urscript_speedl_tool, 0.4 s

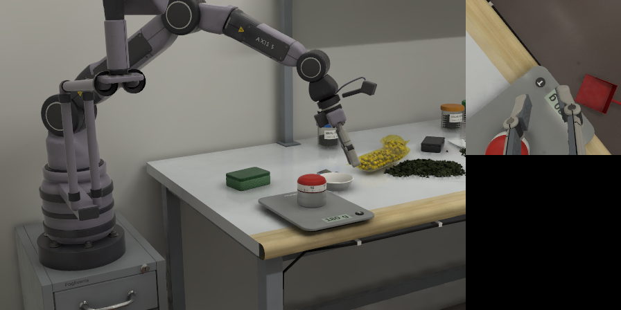R 229 351 1284, 38 92 -11, 1 -12 -99, 28. Camera 1240, -1 26 97, 100 3 0

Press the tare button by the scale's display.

speedl(in_tool([0.002, 0.001, -0.013, 0.00, 0.00, 0.00]), a=5)
rq_move(31)
